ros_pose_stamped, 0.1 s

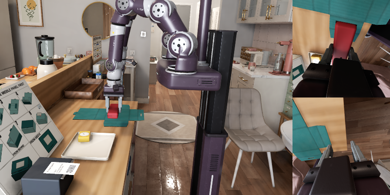R 365 -363 130, 0 0 -100, 3 -100 0, 60. L 358 58 92, 1 1 -100, -100 -3 -1, 49. Base. Camera 216 1204 498, -1 -96 -28, -100 0 4
right_pose: {position: {x: 0.3646, y: -0.3626, z: 0.1298}, orientation: {x: -1.000, y: -0.017, z: 0.000, w: 0.001}}
right_gripper: {position: 0.0600}
left_pose: {position: {x: 0.3579, y: 0.0576, z: 0.0918}, orientation: {x: -0.717, y: 0.697, z: 0.000, w: 0.006}}
left_gripper: {position: 0.0493}
base: {forward: 0.0000, left: 0.0000, turn_left: 0.000}

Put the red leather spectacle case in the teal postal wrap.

right_pose: {position: {x: 0.3648, y: -0.3627, z: 0.1297}, orientation: {x: -1.000, y: -0.016, z: 0.000, w: 0.001}}
left_pose: {position: {x: 0.3481, y: 0.0053, z: 0.0921}, orientation: {x: -0.716, y: 0.698, z: -0.002, w: 0.002}}
left_gripper: {position: 0.0410}
base: {forward: 0.0002, left: -0.0003, turn_left: 0.000}
